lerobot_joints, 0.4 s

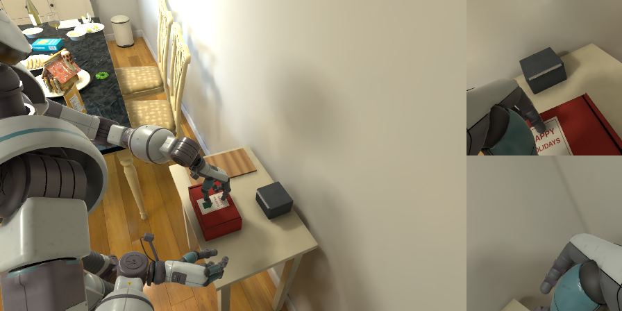R joints -33 55 -27 141 -63 -87 169, 308 -357 173, 90 3 -44, 12 -98 17, 10, tips 22 36 153, 23 80 155, 9 54 93. L joints 47 23 -68 115 24 -80 59, 489 -135 100, -19 -14 -97, -93 33 13, 24, tips 21 -28 153, 22 -90 155, 9 -55 93. Torso joints 551. Camera 33 -686 1015, 51 52 -69, 73 -68 3
{"right_j1.pos": -33.2, "right_j2.pos": 55.1, "right_j3.pos": -26.6, "right_j4.pos": 140.7, "right_j5.pos": -62.7, "right_j6.pos": -87.4, "right_j7.pos": 169.3, "right_grip.pos": 9, "right_thumb_x.pos": 21.9, "right_thumb_y.pos": 36.2, "right_thumb_z.pos": 153.1, "right_index_x.pos": 23.3, "right_index_y.pos": 79.6, "right_index_z.pos": 154.9, "right_middle_x.pos": 8.7, "right_middle_y.pos": 54.0, "right_middle_z.pos": 93.3, "left_j1.pos": 46.6, "left_j2.pos": 22.9, "left_j3.pos": -67.5, "left_j4.pos": 114.6, "left_j5.pos": 24.1, "left_j6.pos": -79.6, "left_j7.pos": 59.4, "left_grip.pos": 21, "left_thumb_x.pos": 21.3, "left_thumb_y.pos": -27.7, "left_thumb_z.pos": 153.0, "left_index_x.pos": 21.8, "left_index_y.pos": -90.4, "left_index_z.pos": 154.9, "left_middle_x.pos": 8.9, "left_middle_y.pos": -54.7, "left_middle_z.pos": 93.2, "t1.pos": 550.9}

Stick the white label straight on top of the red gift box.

{"right_j1.pos": -33.1, "right_j2.pos": 55.1, "right_j3.pos": -26.7, "right_j4.pos": 140.7, "right_j5.pos": -62.8, "right_j6.pos": -87.5, "right_j7.pos": 169.2, "right_grip.pos": 8, "right_thumb_x.pos": 21.8, "right_thumb_y.pos": 36.3, "right_thumb_z.pos": 153.1, "right_index_x.pos": 23.3, "right_index_y.pos": 79.6, "right_index_z.pos": 154.9, "right_middle_x.pos": 8.7, "right_middle_y.pos": 54.0, "right_middle_z.pos": 93.3, "left_j1.pos": 47.0, "left_j2.pos": 31.1, "left_j3.pos": -65.0, "left_j4.pos": 121.8, "left_j5.pos": 25.5, "left_j6.pos": -73.5, "left_j7.pos": 55.9, "left_grip.pos": 32, "left_thumb_x.pos": 21.3, "left_thumb_y.pos": -16.8, "left_thumb_z.pos": 153.0, "left_index_x.pos": 20.8, "left_index_y.pos": -100.5, "left_index_z.pos": 154.6, "left_middle_x.pos": 8.8, "left_middle_y.pos": -54.0, "left_middle_z.pos": 93.0, "t1.pos": 550.9}
